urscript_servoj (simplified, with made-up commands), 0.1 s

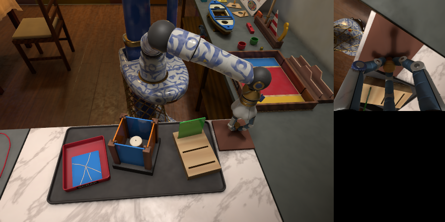R joints -161 -50 -115 88 -47 72 72, 539 179 74, 1 1 -100, 95 -32 1, 14, tips 0 -17 146, 14 8 146, -11 6 146. Torso joints 487. Base. Camera 868 -285 737, -59 27 -76, 39 92 3
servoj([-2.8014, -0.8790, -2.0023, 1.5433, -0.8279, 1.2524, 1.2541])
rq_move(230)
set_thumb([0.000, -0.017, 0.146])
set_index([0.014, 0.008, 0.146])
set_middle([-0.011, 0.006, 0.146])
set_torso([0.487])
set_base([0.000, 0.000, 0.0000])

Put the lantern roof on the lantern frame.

servoj([-2.7919, -0.8530, -1.9773, 1.5197, -0.8029, 1.2938, 1.2376])
rq_move(255)
set_thumb([0.000, -0.006, 0.141])
set_index([0.000, 0.000, 0.139])
set_middle([0.003, -0.002, 0.138])
set_base([0.000, 0.000, -0.0001])
